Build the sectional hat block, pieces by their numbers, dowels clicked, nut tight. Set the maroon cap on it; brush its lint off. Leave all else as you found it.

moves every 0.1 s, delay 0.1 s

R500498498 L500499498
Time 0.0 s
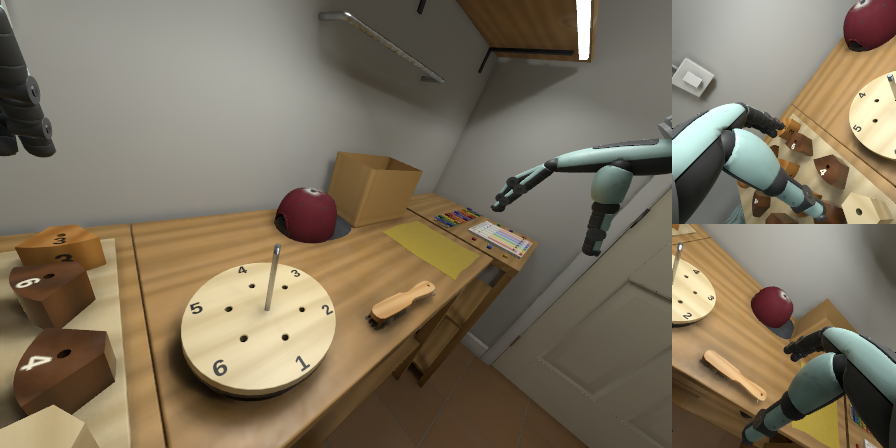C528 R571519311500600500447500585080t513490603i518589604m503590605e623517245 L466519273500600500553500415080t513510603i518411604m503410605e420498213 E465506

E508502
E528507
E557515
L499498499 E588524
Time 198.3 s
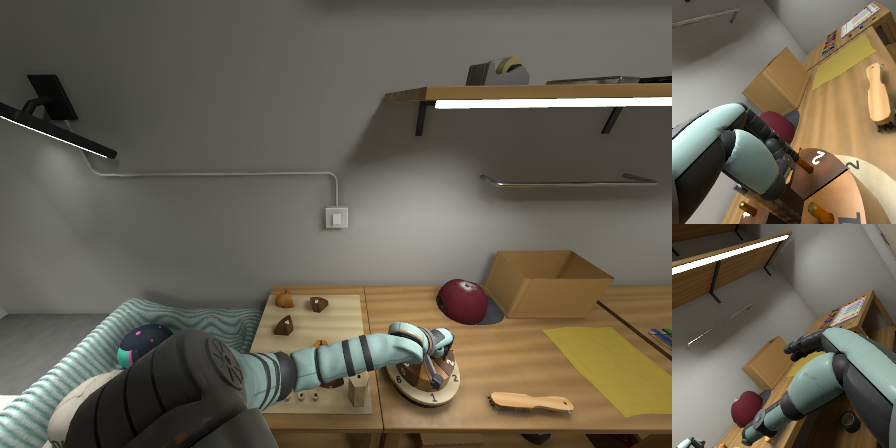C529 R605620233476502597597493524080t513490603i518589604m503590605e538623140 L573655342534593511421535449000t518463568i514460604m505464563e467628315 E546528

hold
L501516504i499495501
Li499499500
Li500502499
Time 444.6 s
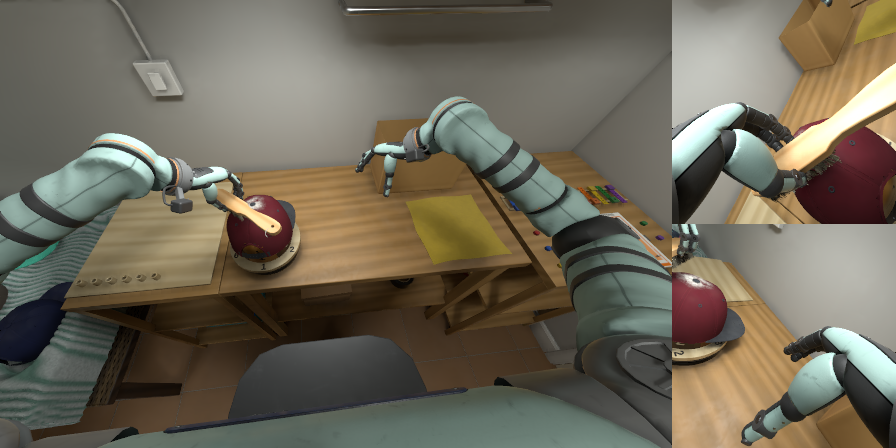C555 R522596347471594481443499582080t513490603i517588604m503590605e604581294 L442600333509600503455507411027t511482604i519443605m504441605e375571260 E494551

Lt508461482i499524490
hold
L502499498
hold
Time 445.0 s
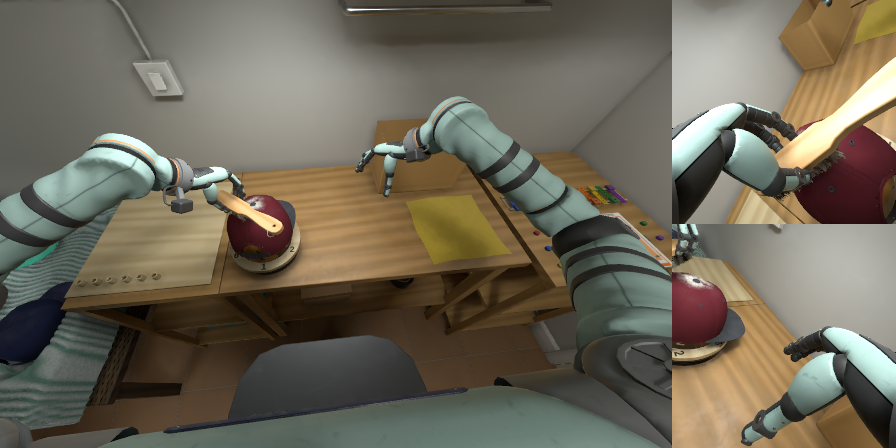C555 R523596347472594481443499582080t513490603i517588604m503590605e604581294 L442600333509600503455507411027t515483605i528445605m503442605e375571261 E494551

hold
hold
L500509500499500500500
L502518503498500501500t506460482i489523490m500514495
L506514512494501503500
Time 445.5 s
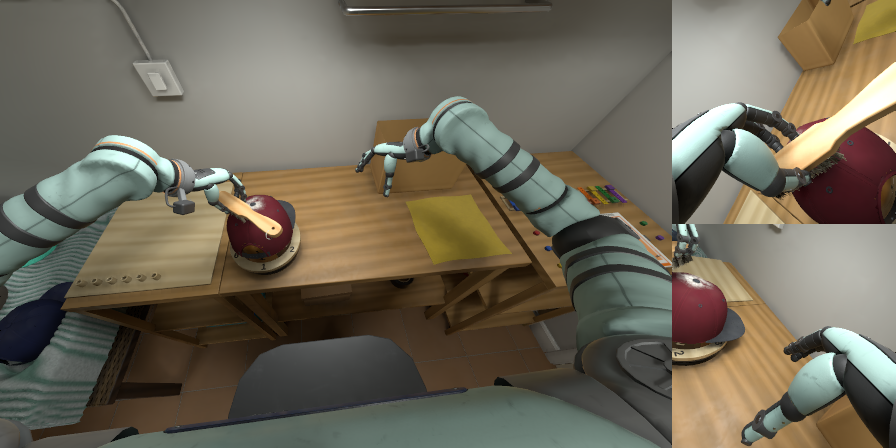C555 R523596347472594481443499582080t513490603i517588604m503590605e604581294 L442602333509600502455506411027t514484605i528446605m504442605e375572261 E494551

L511506520491501504500
L515502525489501506500
L516503527488501507500i499524490m501511496
L516506528488501507500
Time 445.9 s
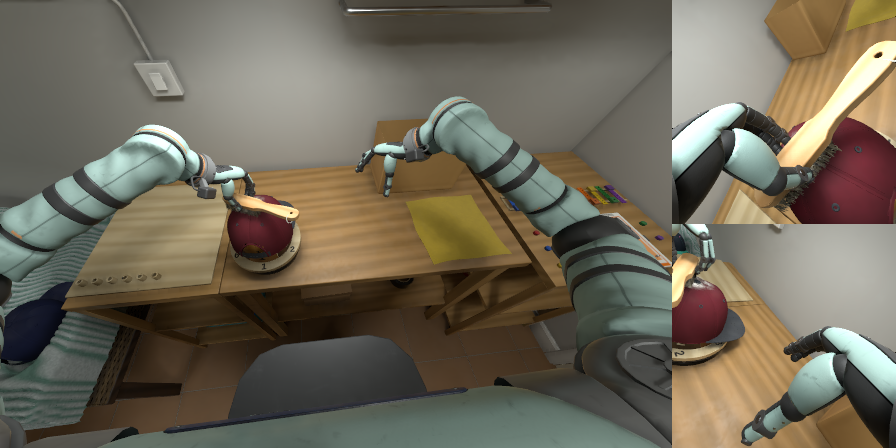C554 R523596347472594481443499582080t513490603i517588604m503590605e604581295 L446606341503599490454492412026t518483604i517444605m503445604e383572274 E494551

L514507525489501506500
L506504512495500503500
L498499496502499499500t499460482i497525489m501509496
L490495482508499496500
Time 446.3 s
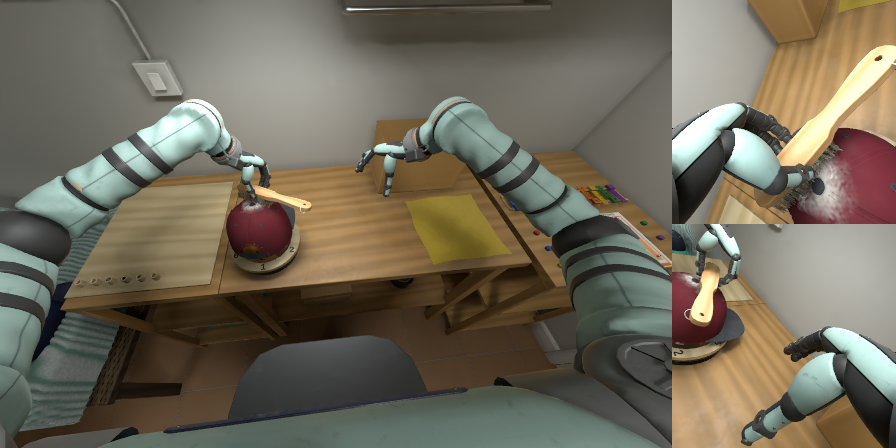C555 R522596347471594481443499582080t513490603i517588604m503590605e603580294 L451608350495597475454475415026t520483604i520443605m503445605e394569285 E494551

L486493473512499494500
L484495470513499494500t498461482m501510496
L485497472511499494500
L490499481507500496500e484508474
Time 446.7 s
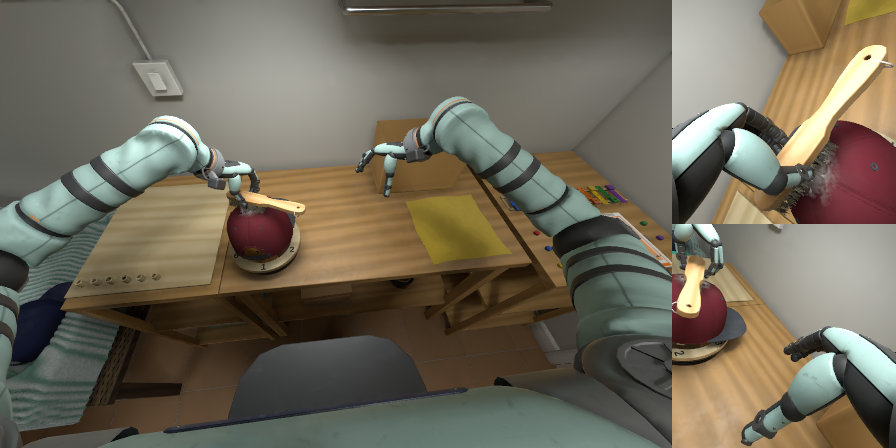C555 R523596347471594481443499582080t513490603i517588604m503590605e604581294 L446606341502599490454492412026t519482604i515443605m503444604e383571273 E494551

hold
L506499510495500502500t499462483i501525490
L513500523490500505500
L516502527488501506500
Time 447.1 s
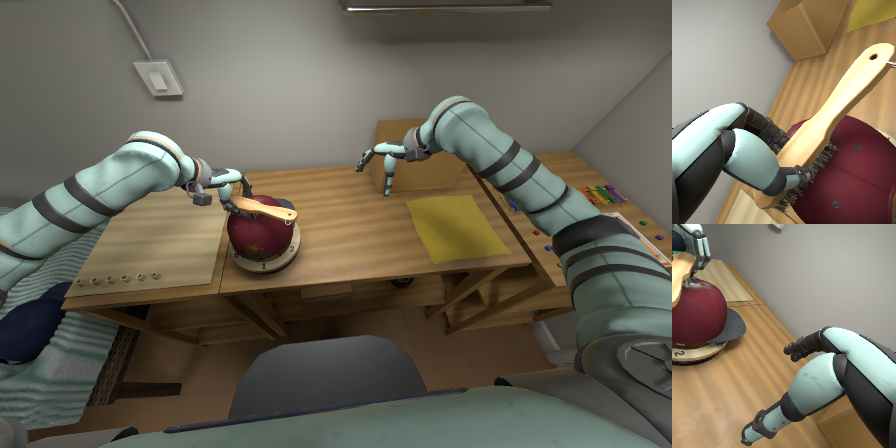C555 R523596347472594481443499582080t513490603i517588604m503590605e604580295 L445606339505600493454496411026t516482604i518443605m503443605e381573270 E494551

L516504526488501506500m501514495
L512504520491501505500t509461483i490522490m500516494
L507502511495501503500
L497497494503500499500t514462483i491522489
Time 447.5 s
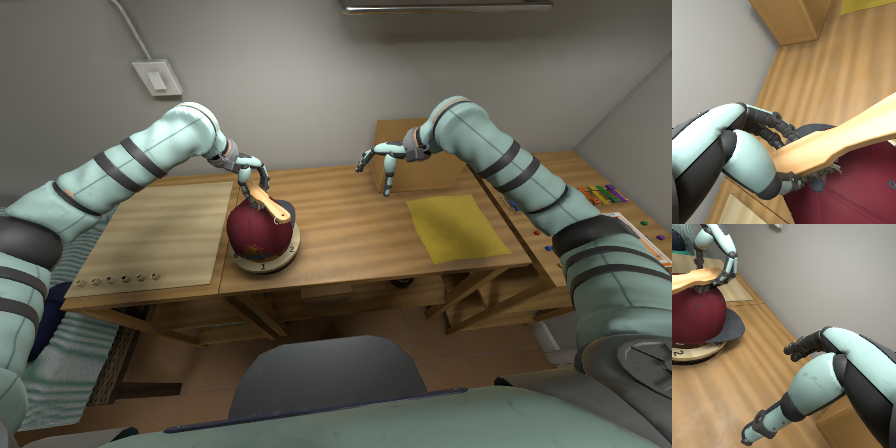C555 R522596347471594481443499582080t513490603i517588604m503590605e604580294 L451608349496597476454476414025t505482603i526447605m506440606e393569284 E494551

L488492478510499496500
L484492470512499494500t514461483i497524490
R499498498 L484495470512499493500
L485498471512499493500
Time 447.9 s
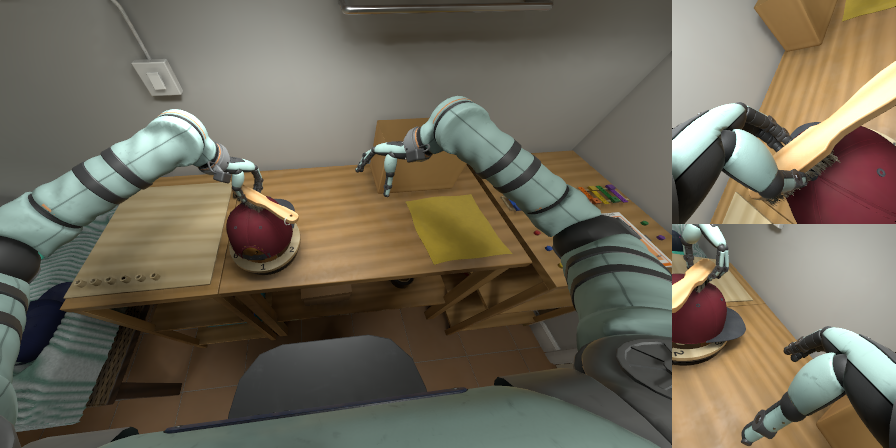C555 R523596347471594481443499582080t513490603i517588604m503590605e604580294 L447606343500599486454488412027t512483604i519444605m504442605e385570276 E494551

L486498473511499494500i497526488m500513495
L491489482508499496500
L496481492504500498500
L499486497i500525489
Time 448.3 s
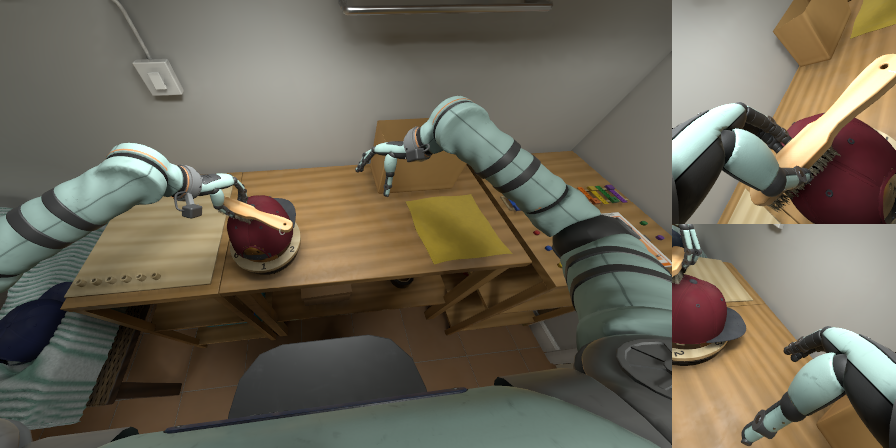C555 R523596347471594481443499582080t513490603i517588604m503590605e604580295 L442604334509600503455506411026t516482604i517443606m503444605e375572261 E494551

L500494499
Lt500461483m501510496
hold
L502498498500499500500
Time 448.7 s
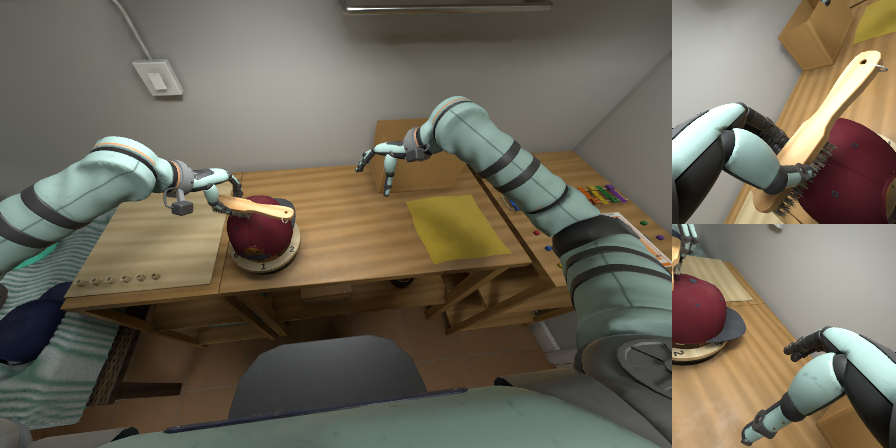C555 R523596347471594481443499582080t513490603i517588604m503590605e604580294 L442601333509599503454507411026t519482604i515442605m503444605e374570260 E494551

L514495496500496500500t498462482e506506509
L529493494500493501500
L547495492499490502500
L562498490498487503500t498462483m501512495
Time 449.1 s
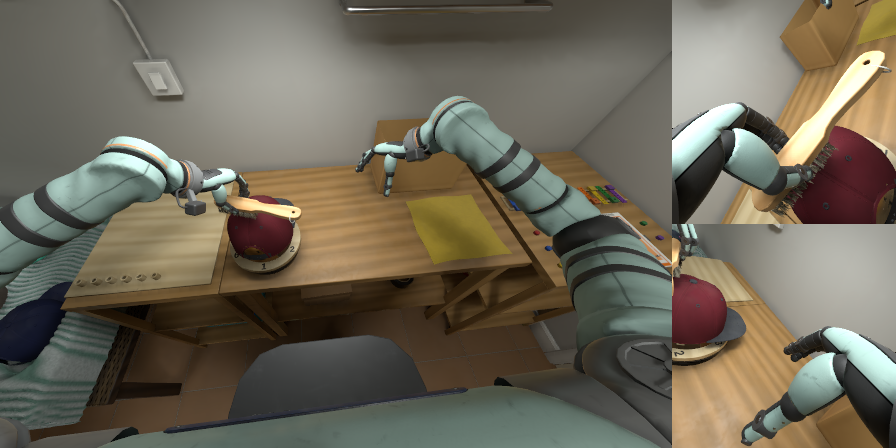C555 R523596347472594481443499582080t513490603i517588604m503590605e604580295 L448599332509600504460507409026t517482604i515442605m503444605e377571265 E494551

L568499489498485503500
L568502489499484502500
L559518490499486501500e559511538
L548537491499488501500e552525521
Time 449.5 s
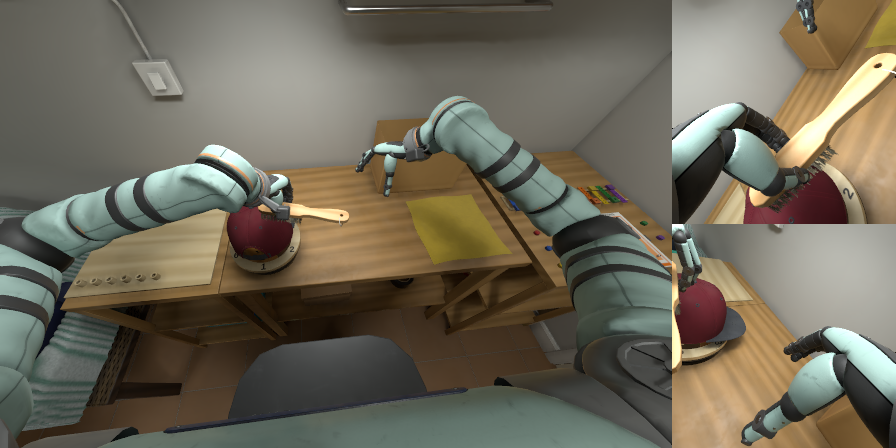C555 R523596347472594481443499582080t513490603i517588604m503590605e604580294 L476600328503600503481503402027t514482604i516442605m504442605e398571288 E494551

L538550492499490501500
L531557493499492500500
L528559494499493500500
L526557494499493500500
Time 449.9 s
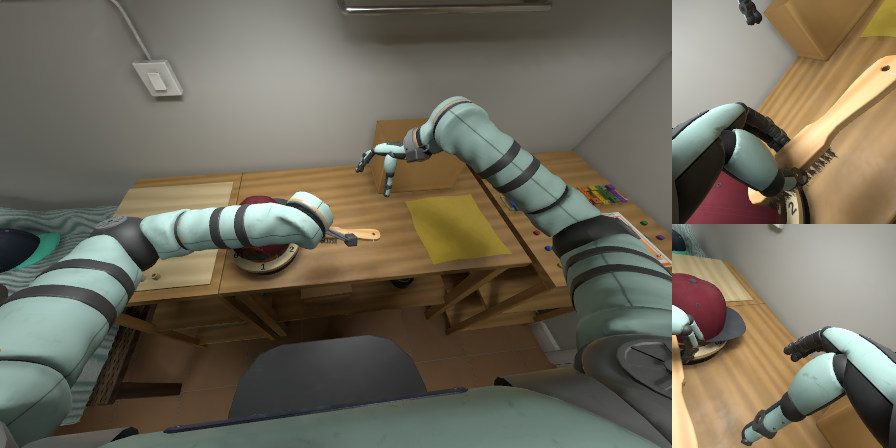C555 R522596347471594481443499582080t513490603i517588604m503590605e604580294 L495621325501600501496501400027t512482604i516442605m504442605e419584293 E494551

L521545495499494500500
L514531496500496500500
L506516498
L500505499
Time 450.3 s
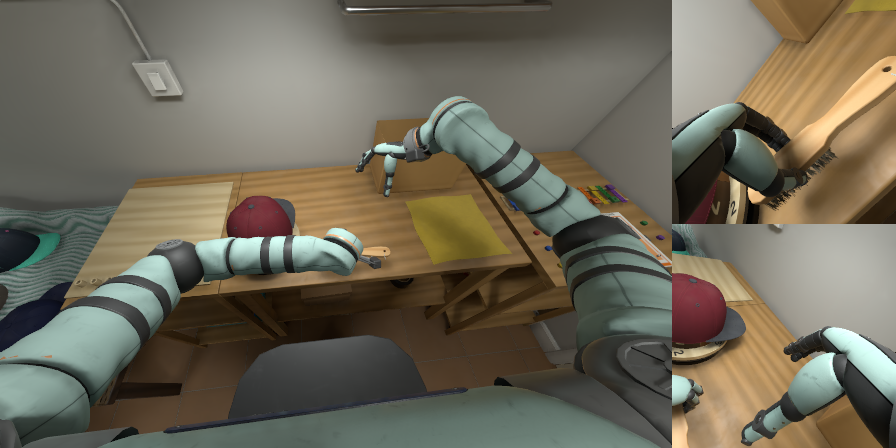C555 R522596347471594481443499582080t513490603i517588604m503590605e603580294 L505642323499600500504500400027t511482604i516442605m504442605e431595290 E494551

hold
hold
hold
hold
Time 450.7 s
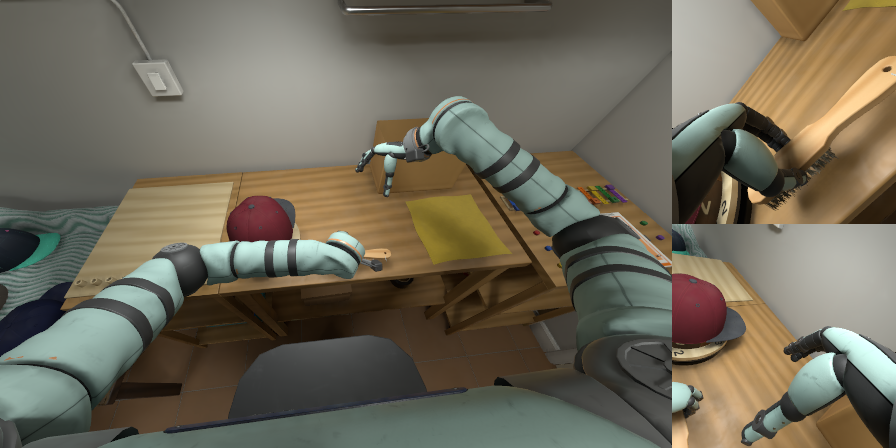C555 R522596347471594481443499582080t513490603i517588604m503590605e604580294 L505643323500600500504500400027t511482604i516442605m504442605e432596289 E494551

L498498499
hold
hold
hold
L499511499e501500500
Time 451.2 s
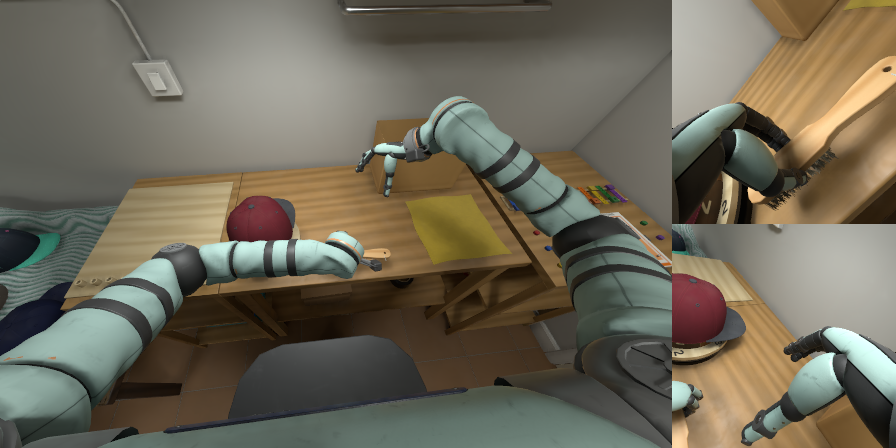C555 R522596347471594481443499582080t513490603i517588604m503590605e604580294 L505643323500600500504500400027t511482604i516442605m504442605e432596289 E494551

L499523499499500500500e502503498
L499523498e502506497
L499517498t504470489i501520493m500511496e502505497
L499508499t501489498i500507498m500504499
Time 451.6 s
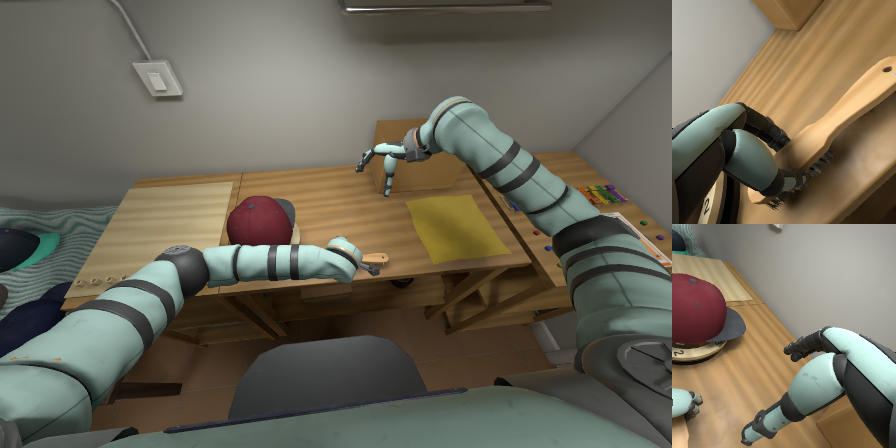C555 R522596347471594481443499582080t513490603i517588604m503590605e604580294 L505651323500600499504499400027t511482604i516442605m504442605e432597288 E494551

Lt500501500i500499500m500499500
Lt500501500
Lt500501500i499498500m500498500
Lt500501500i499498500m500498500
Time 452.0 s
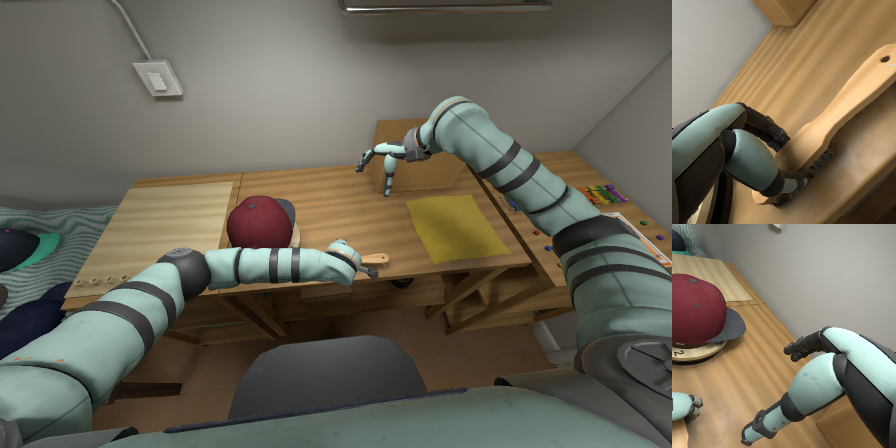C555 R522596347471594481443499582080t513490603i517588604m503590605e604580294 L505654323500600500504500400031t511484604i516440605m504440606e432598288 E494551

Lt500505500i500494500m500494500
Lt501510500i501490500m500490500
Lt501509500
Lt501505500i501494500
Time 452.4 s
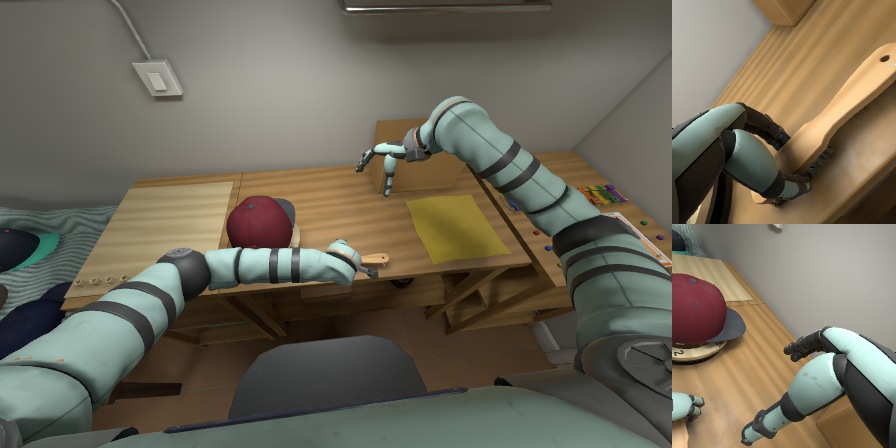C555 R522596347471594481443499582080t513490603i517588604m503590605e604580294 L505654323500600499504499400044t512490605i516433605m504433606e432598288 E494551

Lt501501500i501498500
hold
Lt500499500
Lt500499500
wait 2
L500488499
L500477499501500500500
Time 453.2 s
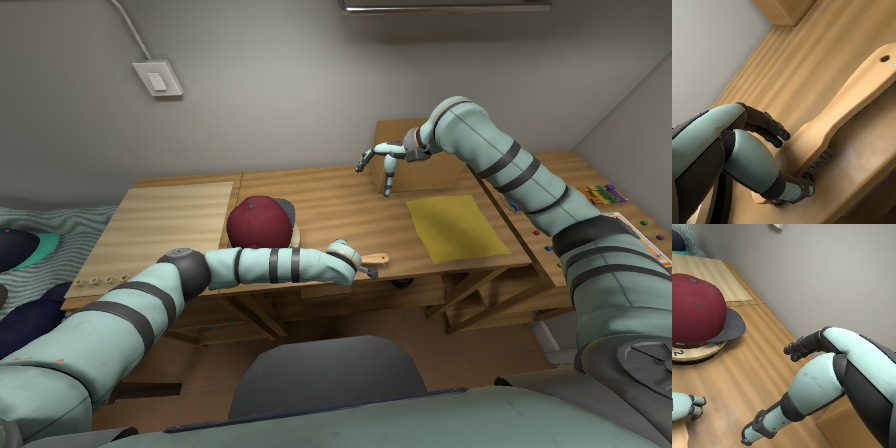C555 R522596347471594481443499582080t513490603i517588604m503590605e604580294 L505654323500600499504499400050t513492605i517429605m504429606e432598288 E494551

L500466498
L500457498e498487509
L499454499e499484511
L499456499e500486509
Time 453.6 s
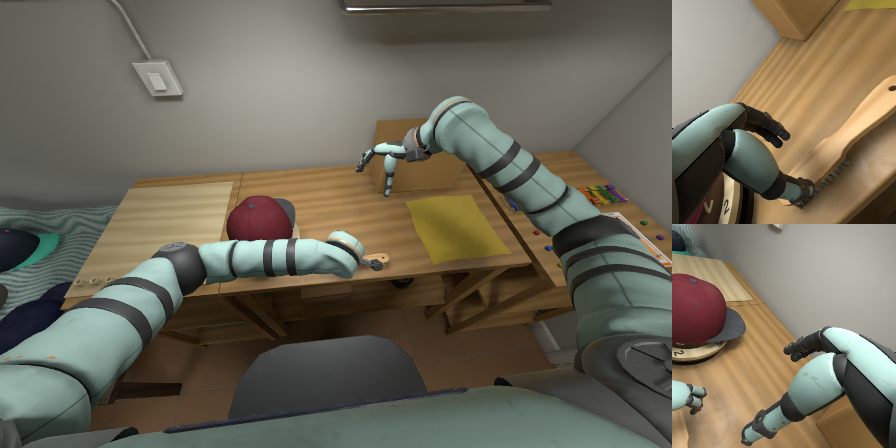C555 R522596347471594481443499582080t513490603i517588604m503590605e604580294 L505640323500600500504500400050t513492605i517429605m504429606e431595290 E494551

L499464499e502488507
L499474499
L499486499
hold
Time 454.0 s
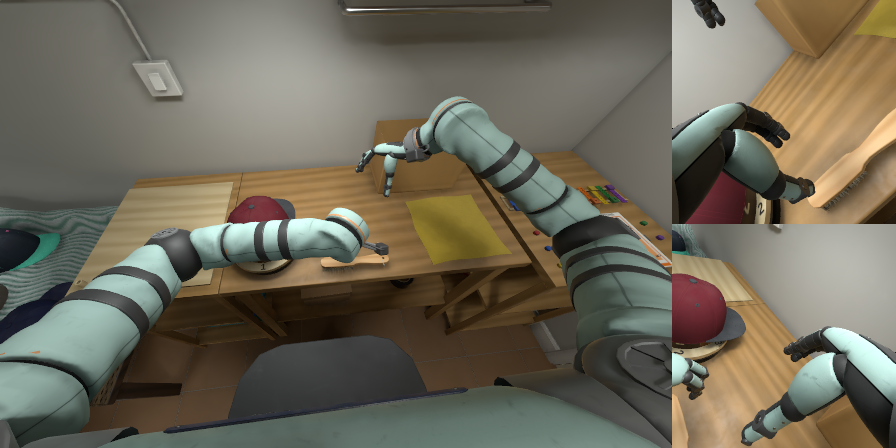C555 R522596347471594481443499582080t513490603i517588604m503590605e604581294 L505624323500600500504500400050t513492605i517429605m504429606e432590293 E494551

hold
hold
hold
hold
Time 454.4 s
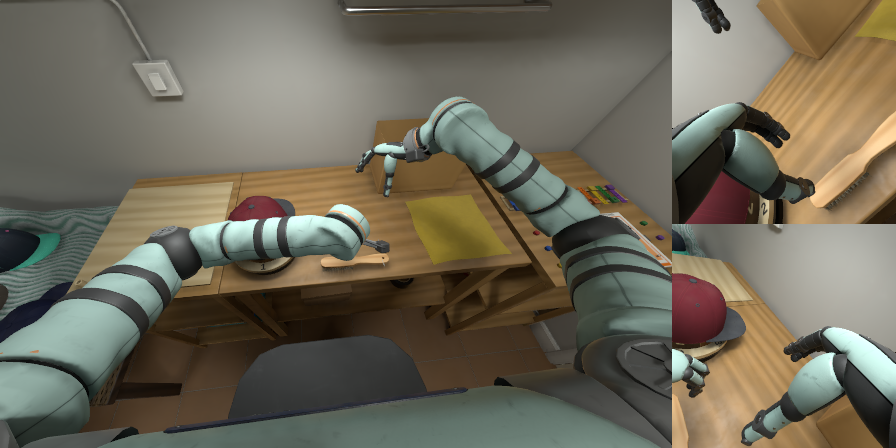C555 R522596347471594481443499582080t513490603i517588604m503590605e604581294 L505623323500600500504500400050t513492605i517429605m504429606e432589294 E494551

hold
hold
hold
hold
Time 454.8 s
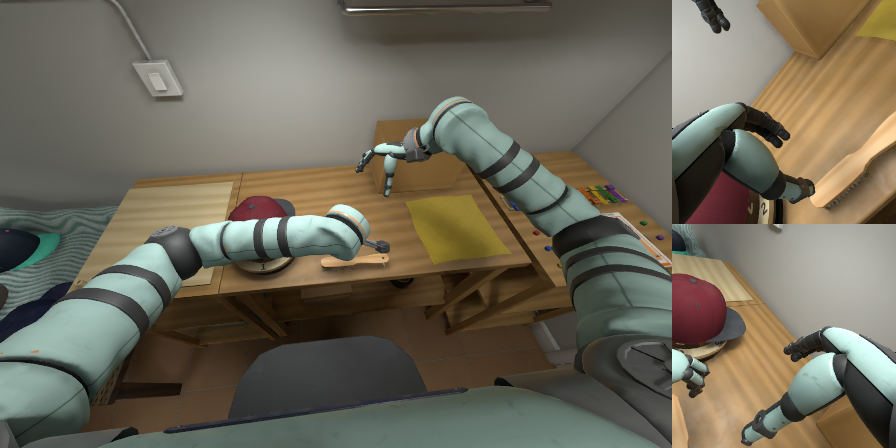C555 R522596347471594481443499582080t513490603i517588604m503590605e604581294 L505623323500600500504500400050t513492605i517429605m504429606e432589294 E494551

done
